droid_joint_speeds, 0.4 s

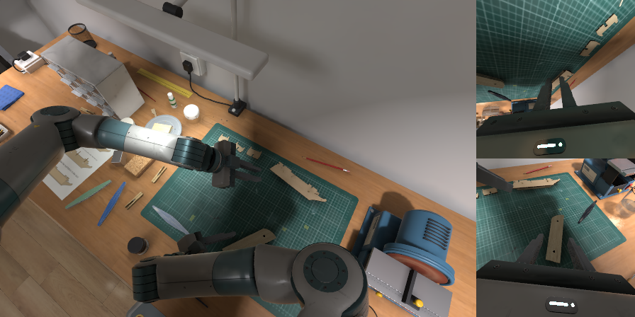R joints 76 -14 -123 116 -133 113 158, 422 59 62, 66 -24 -71, -34 -94 0, 64. L joints 46 51 -68 117 -140 50 -161, 625 170 81, 55 -42 -73, 71 69 14, 20. Torso joints 729. Base. Camera 385 -7 763, 31 34 -89, 71 -70 -2

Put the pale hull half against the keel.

[-0.07, 0.03, -0.12, -0.13, -0.12, -0.12, -0.04, 0.50, 0.00, 0.00, 0.00, 0.00, 0.00, 0.00, 0.00, 0.84, 0.000, 0.000, 0.000, 0.000]
